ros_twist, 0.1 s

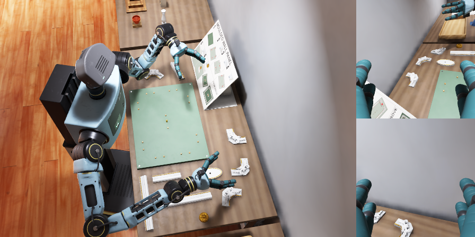R 601 -182 298, 82 58 -3, 58 -82 0, 112, tips 19 -66 131, 19 66 131, -19 66 131, -19 -66 131. L 401 281 349, 69 -66 -30, -72 -64 -24, 112, tips 19 66 131, 19 -66 131, -19 -66 131, -19 66 131. Base. Camera 495 -701 1486, -8 52 -85, 99 16 1

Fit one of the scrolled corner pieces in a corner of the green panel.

right_twist: {linear: {x: 0.003, y: -0.002, z: -0.002}, angular: {x: 0.00, y: 0.00, z: 0.00}}
right_gripper: {position: 0.112}
right_thumb: {thumb_x: 0.000, thumb_y: 0.000, thumb_z: 0.000}
right_index: {index_x: 0.000, index_y: 0.000, index_z: 0.000}
right_middle: {middle_x: 0.000, middle_y: 0.000, middle_z: 0.000}
right_ring: {ring_x: 0.000, ring_y: 0.000, ring_z: 0.000}
left_twist: {linear: {x: 0.003, y: -0.002, z: -0.001}, angular: {x: 0.00, y: 0.00, z: 0.00}}
left_gripper: {position: 0.112}
left_thumb: {thumb_x: 0.000, thumb_y: 0.000, thumb_z: 0.000}
left_index: {index_x: 0.000, index_y: 0.000, index_z: 0.000}
left_middle: {middle_x: 0.000, middle_y: 0.000, middle_z: 0.000}
left_ring: {ring_x: 0.000, ring_y: 0.000, ring_z: 0.000}
cmd_vel: {linear: {x: 0.046, y: -0.009}, angular: {z: -0.04}}
